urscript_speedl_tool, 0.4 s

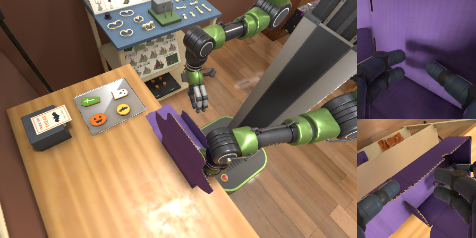R 137 596 413, 22 74 -63, 25 -67 -70, 40, tips 0 -29 146, 12 28 147, -12 28 146. L 112 678 238, -39 83 40, 49 56 -67, 24, tips 0 20 145, 12 -21 147, -12 -21 147. Base. Camera 1486, 9 86 51, 99 -11 0

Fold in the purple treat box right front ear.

speedl(in_tool([-0.034, -0.062, 0.060, -0.01, 0.01, -0.02]), a=5) # right
rq_move(174) # right
set_thumb([0.000, 0.000, 0.000]) # right
set_index([0.000, 0.000, 0.000]) # right
set_middle([0.000, 0.000, 0.000]) # right
speedl(in_tool([0.000, 0.000, 0.000, 0.00, 0.00, 0.00]), a=5) # left
rq_move(136) # left
set_thumb([0.000, 0.000, 0.000]) # left
set_index([0.000, 0.000, 0.000]) # left
set_middle([0.000, 0.000, 0.000]) # left
set_base([0.000, 0.000, 0.000])
